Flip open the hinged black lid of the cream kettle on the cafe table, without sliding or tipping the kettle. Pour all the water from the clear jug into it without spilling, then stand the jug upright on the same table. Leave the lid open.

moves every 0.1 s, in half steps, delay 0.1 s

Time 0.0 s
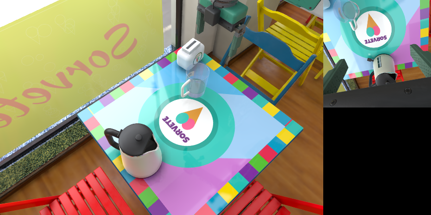C558 R532616370500600500564500423110e607569328

hold
B505500500
B517500500
B534500500
B548500500
B557500500
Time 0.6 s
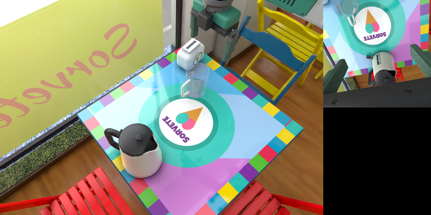C558 R526616365500600500564500423110e603569324

B557500500
B552500500
B540500500
B523500500
hold
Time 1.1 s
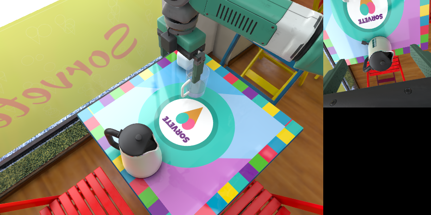C558 R506616348500600500564500423110e582569307

hold
hold
hold
hold
hold
R492514486498506504488
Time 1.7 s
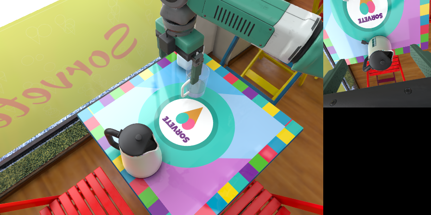C558 R506616348500600500564500423110e581569306

R482528471497514510476
R472550451497524515500
R465562441495530519489
R462568438493534523500e527536476
R460568442493536523488
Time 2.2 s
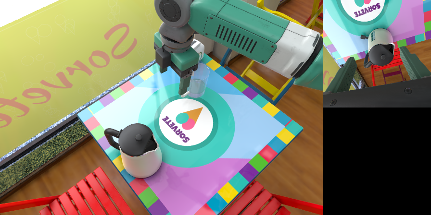C558 R501624341492600499553503415075e583574304

R463566445493536523500
R463564453494536525488
R465562459492536526500
R467558465492536526493
R470558470491536525500e524540489
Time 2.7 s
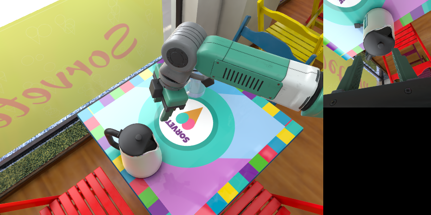C558 R492639329473596498526506404051e589584299

R472556476494536525500e527538489
R473554485494536525500
R477552490494534525500
R481544495495528519500
R485534497495520514500
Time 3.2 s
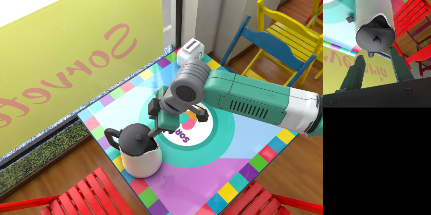C558 R486652324456590503497502400044e595594297

R492520499
R497508500498504504500
hold
hold
hold
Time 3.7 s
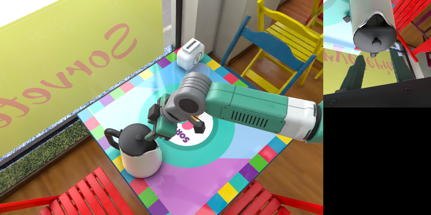C558 R484656324450587506488500401044e596598298

R487512503500500500497
R472526506
R459548509500500500497
R455564507e457526536
R459570506500500500497e461528538
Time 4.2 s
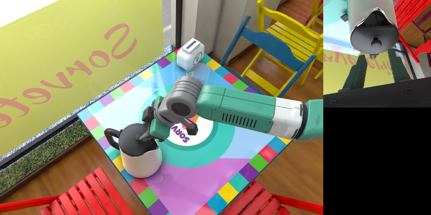C558 R479662325451587506488500401038e592600301

R465562504e466524534
R477544503
R487528503
R496512501
hold
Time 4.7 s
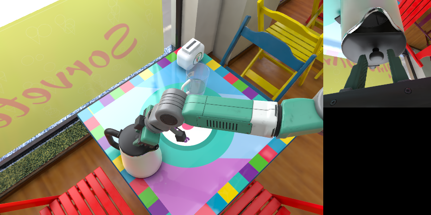C558 R473673325451587506487500401035e585605308

R500502500
R498500501501500502497
hold
R500500500500500500497
hold
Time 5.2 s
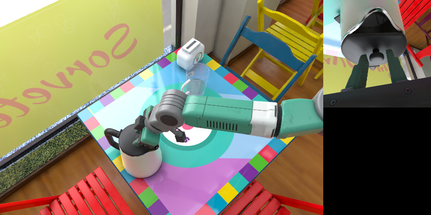C558 R472674326450586506487500401029e585606308

R500500500500500500497
hold
R500500500500500500497
hold
R500500500500500500497
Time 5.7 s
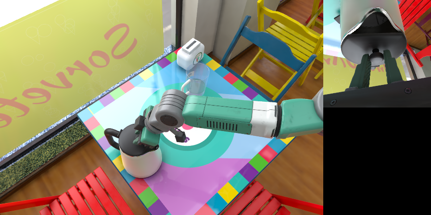C558 R472674325450587506487500401024e585606308

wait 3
R497494500497500500500
R494484502493500498500
R488472504489502496500
R482464506485502494500
R476464508484504495500
R475466510484506495500
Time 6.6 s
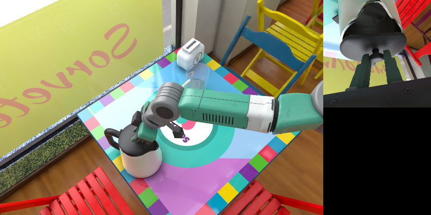C558 R471670326453588501487494401024e582602309

R470470510484508495500
R467472513485508494500
R463476514485508494500
R463480514487510493500
R461486515487510493500
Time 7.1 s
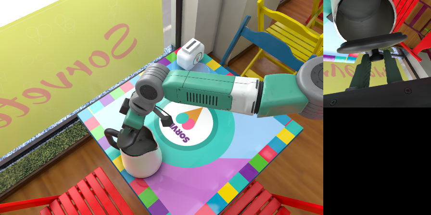C558 R464663329457590492481482404024e573596316

R460490513488512491500
R460494513489512493500
R461498512491512492500
R470500510492508493500
R479502509495506496521
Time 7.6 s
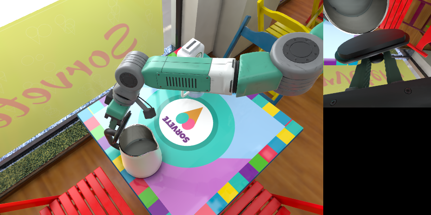C558 R456660332462592488470476408024e563593330

hold
R496500501
R497500500500500500500
hold
hold
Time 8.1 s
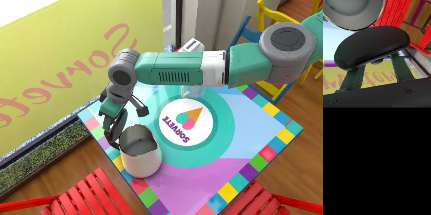C558 R453661333464592487467474409045e560593336

hold
hold
hold
R502486503
R508468507501502502500e509478473
R514444515506508505500e526472445
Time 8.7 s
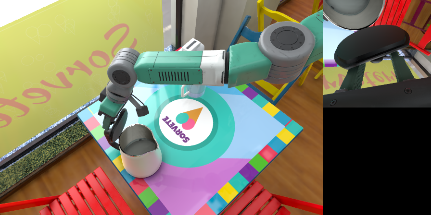C558 R453659334464592487467474409045e560593336

R522432521516516511503e538472422
R530432530524522514500
R537440532528526516513
R551460536531528517500
R563476539531530517515
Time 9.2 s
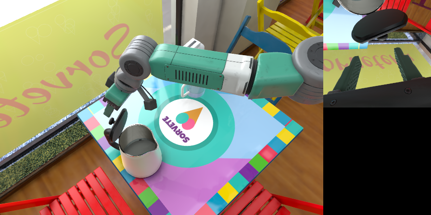C558 R459645340454589506456483412059e569588319

R580498542531530517500e588550424
R591514546530530520519e600564430
R601534546529528518500
R605546548528526516517
R604556549527524515500
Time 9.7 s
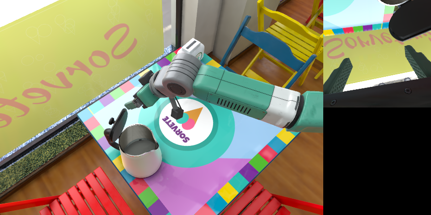C558 R479647349447577536439494421104e590600302

R602562547524522514500e601592487
R600568547523520513500e597586498
R596570545520520512500
R594574549520520510500
R591576549519518511500
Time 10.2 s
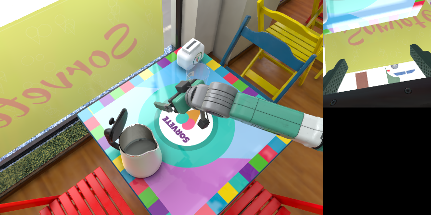C558 R502661360447563557427499432110e613620299

R589578550519518511500e585578538
R586578549519518511500e582572543
R582580550519518511500e572566550
R577580554519518511500
R574580559519518511500
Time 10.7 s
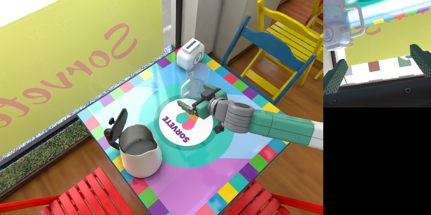C558 R522680371451549572418502443110e633639309

R569580566520520512500
R559580576521522514500
R548574584523524513500
R526556579519520511500
R508536562513514507500
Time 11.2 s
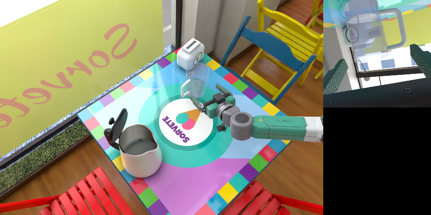C558 R536698388460530587409501458110e642653326

R498518537
hold
hold
hold
hold
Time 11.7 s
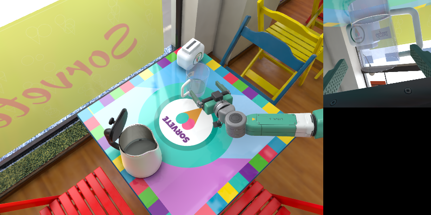C558 R536701395463526589408500462110e639657333

R494506515e491502502
R487510533e483506511
R479516557e472512526
R473518569e468516537
R473520566e468514540
R476516557e473512534
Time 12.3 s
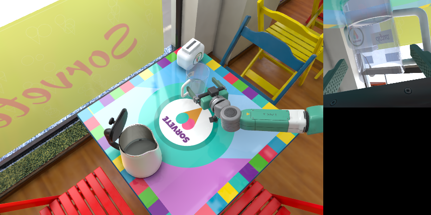C558 R533704403463526589407500462110e634659337

R485512539
R490508526
hold
R498502504
hold
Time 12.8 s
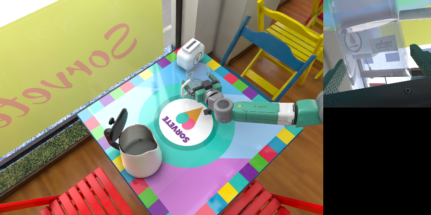C558 R529706412463526589408500462110e630661343

R500500500500500500472
hold
hold
hold
hold
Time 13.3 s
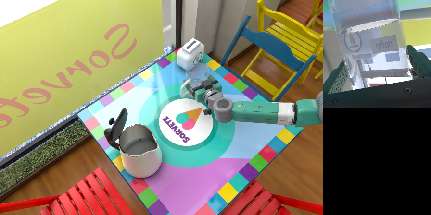C558 R529706413463526589408500462095e630661343

hold
R500486500
R499468498500498500500
R495434494498488501500
R489406486500474500500
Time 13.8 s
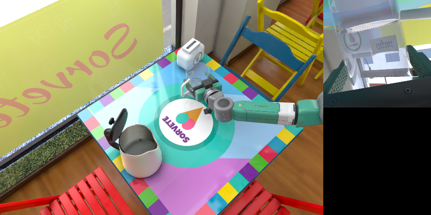C558 R529704412463526589408500462095e630660342

R485390468501466502500e548474438
R482392451501464502500e541468435
R475404428497466502500
R471418414490466503500
R467432402484468502500
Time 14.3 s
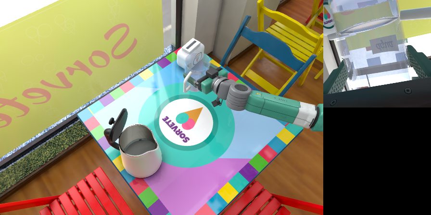C558 R525682404442528577420499440095e639654328

R465446393480472500500
R464456391480476500500
R462462385480476500500e511494491
R462470383480478500500e507494492
R462474383480478498500
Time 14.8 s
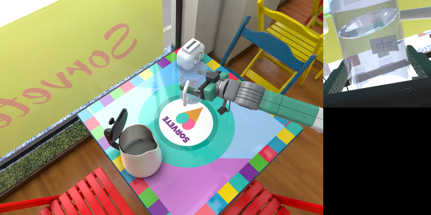C558 R517669379427537557435488425095e643649320

R462478383482480496500
R462480380482480496500
R462484383483480498500
R461486381483480498500
R461488381485480497500
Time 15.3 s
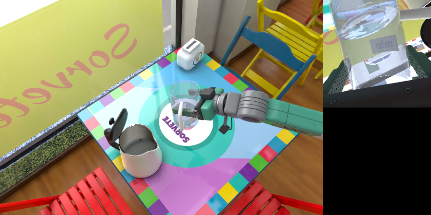C558 R509664352420547538447478418095e641645315

R460490379484480495500
R460492379482480493500
R459492382482480493500
R457494379481478492500
R454496382480476490500
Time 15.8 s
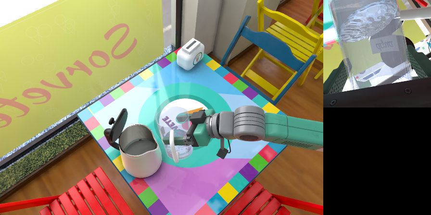C558 R500662324418554519459468414095e634639309

R452496396477472487500e442468481
R454498414477470487500e440474488
R464500447480474488500
R477502477485480491500
R488500494491488495500
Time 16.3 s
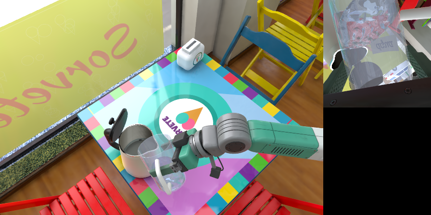C558 R489662302422562493474458413095e622633305

hold
hold
hold
R501500502
hold
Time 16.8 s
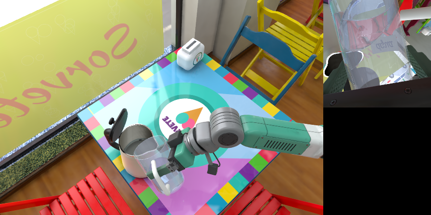C558 R488662301424563487478455414095e619633306

hold
R501500502
hold
hold
hold
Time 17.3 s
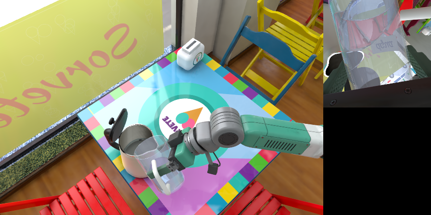C558 R488662301424564487478455414095e619633306

R495500504492500493500
R490500510484500489500
R485502519477500483500
R481502525470500478500
R481502525468500475500
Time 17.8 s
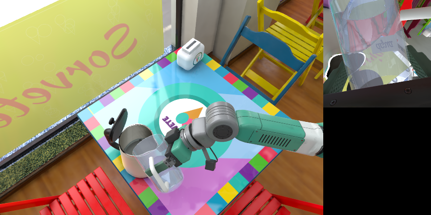C558 R487663303428567481475450417095e615631306

R482500522469500476500
R488500514473500478500
R493498511477500483500
R495498506481500485500
R496498505483500488500
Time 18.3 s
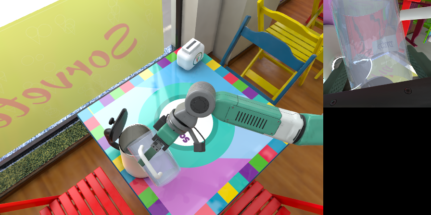C558 R483663307441573465464438431095e602625307

R497498502486500488500
R498496501487500490500
R498496501488500491500e480482500
R498496501488500491500
R497498502488500491500
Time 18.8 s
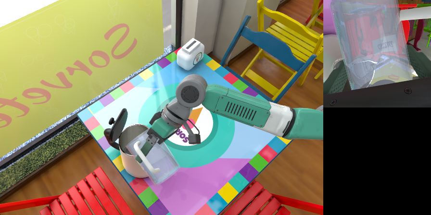C558 R483663308447573457458434438095e597621308

R497496502488500491500
R498496504488500491500
R500494503488500491500
R497494502488500491500
R497494502488500491500
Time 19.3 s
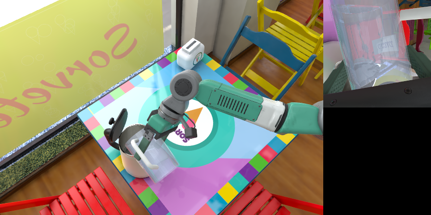C558 R482662309452572450454431444095e592618309

R495494504487500490500
R498494504487500490500
R498494504488500491500
R498494504488500491500
R497496502488500491500
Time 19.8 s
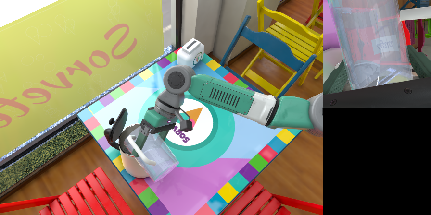C558 R482661309458571444449430451095e587616311

R495496504487500490500
R496496505487500490500
R495494506485500491500
R495492506484500489500
R493490508483500488500
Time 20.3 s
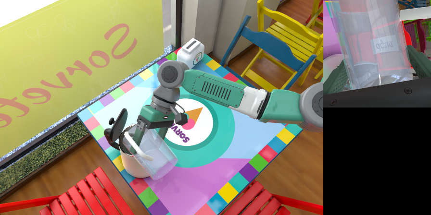C558 R481661310463568437443429458095e582613314

R493490508482500486500
R493490511482500486500
R493492508486500488500
R495494506488500491500
R498496504494500495500
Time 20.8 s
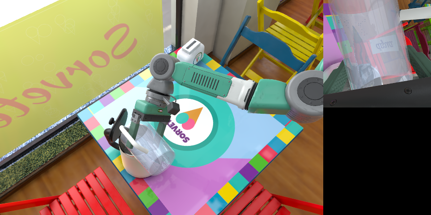C558 R480659312469562428436431467095e576610319

hold
hold
hold
R502504496506500505500e507498489
R504506492513500510500
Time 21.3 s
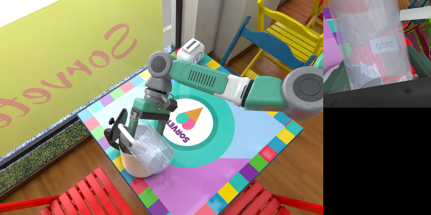C558 R479658313471561426434431469095e574610321

R509512488522500518500
R512514486530500522500
R512516486532500525500
R509512485532500525500
R507510489532500525500
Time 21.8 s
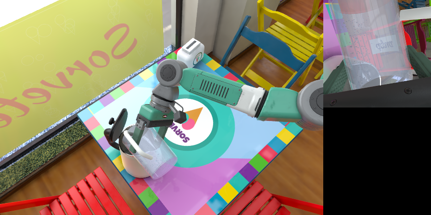C558 R481661310462568438444429457095e583613314

R508510491535500526500
R508508491534500527500e562530475
R507506492534500527500
R505502491532502525500
R507500489534502527500
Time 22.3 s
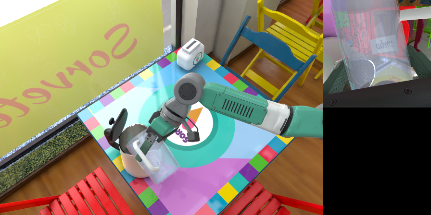C558 R483663308447573457459433438095e597621308

R512498486534500527500
R514496482534500527500
R516496478532500525500
R519496475532502525500
R528496481534504524500
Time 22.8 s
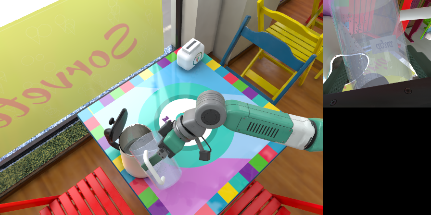C558 R485663305432569477472445421095e611629306

R535494496534506524500e572530502
R537496537531510524500e569538514
R535502584529512521500e562548531
R531506615523512517500e548558546
R526510624521510514500e539558553
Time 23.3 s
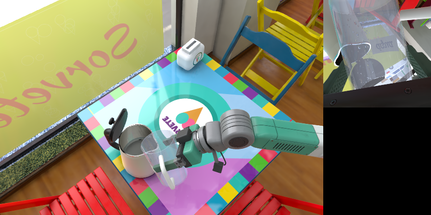C558 R493662309419558497476462411095e627638309

R523514624520510512500
R520518624519510511500
R518522625519510511500
R516526622519508511500
R515534620520508510500
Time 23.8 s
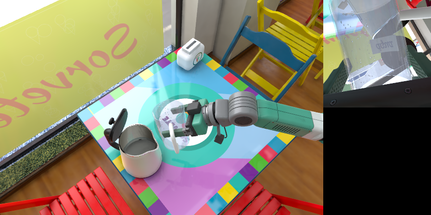C558 R498666337414549512472474407095e634651323

R515540617520510510500
R513552611521512511500
R512562604524512512500
R511576593527512512500
R510590578526512510500
